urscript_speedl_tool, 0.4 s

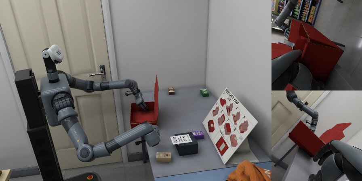R 31 917 1241, 12 88 45, 1 -45 89, 34, tips 16 22 123, 26 72 125, 6 72 124, -15 72 121. L -8 968 1673, 53 85 -4, 3 2 100, 5, tips 16 -27 124, 24 -48 124, 6 -49 125, -13 -50 121. Base. Camera 1770, -4 43 90, 100 8 0

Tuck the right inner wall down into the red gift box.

speedl(in_tool([0.016, 0.014, 0.007, 0.00, -0.01, 0.04]), a=5) # right
rq_move(164) # right
set_thumb([0.000, 0.000, 0.000]) # right
set_index([0.000, 0.000, 0.000]) # right
set_middle([0.000, 0.000, 0.000]) # right
set_ring([0.000, 0.000, 0.000]) # right
speedl(in_tool([0.000, 0.000, 0.000, 0.00, 0.00, 0.00]), a=5) # left
rq_move(255) # left
set_thumb([0.000, 0.000, 0.000]) # left
set_index([0.000, 0.000, 0.000]) # left
set_middle([0.000, 0.000, 0.000]) # left
set_ring([0.000, 0.000, 0.000]) # left
set_base([0.000, 0.000, 0.000])
